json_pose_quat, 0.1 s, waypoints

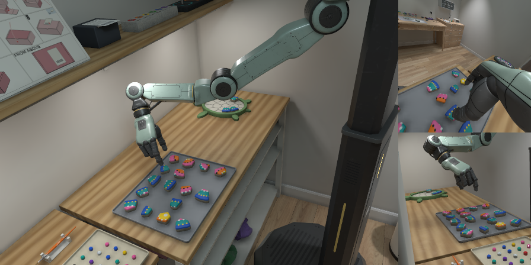R 494 429 181, -26 -17 -95, -59 81 2, 50, tips 20 9 149, 19 103 150, 7 53 89, -13 48 79. Base. Camera -294 1056 893, 57 -62 -53, -77 -63 -9
{"arm": {"position": [0.494, 0.429, 0.181], "rotation": [0.153, 0.307, -0.938, 0.042], "gripper": 0.050, "thumb": [0.020, 0.009, 0.149], "index": [0.019, 0.103, 0.150], "middle": [0.007, 0.053, 0.089], "ring": [-0.013, 0.048, 0.079]}, "base": [0.000, 0.000, 0.000]}

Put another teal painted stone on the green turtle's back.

{"arm": {"position": [0.495, 0.428, 0.162], "rotation": [0.152, 0.304, -0.940, 0.038], "gripper": 0.049, "index": [0.020, 0.103, 0.150], "middle": [0.007, 0.053, 0.090]}, "base": [0.001, 0.000, 0.000]}
